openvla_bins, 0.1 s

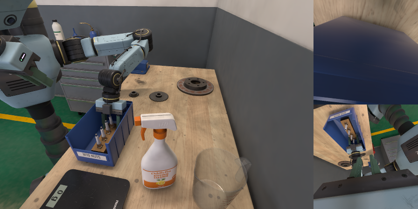R -300 -61 407, 11 35 93, -98 -12 16, 24. L -190 98 658, -6 95 30, 98 11 -15, 49. Camera 489, 0 -82 -57

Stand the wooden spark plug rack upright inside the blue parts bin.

128 128 128 128 128 128 55 128 128 128 128 128 128 154
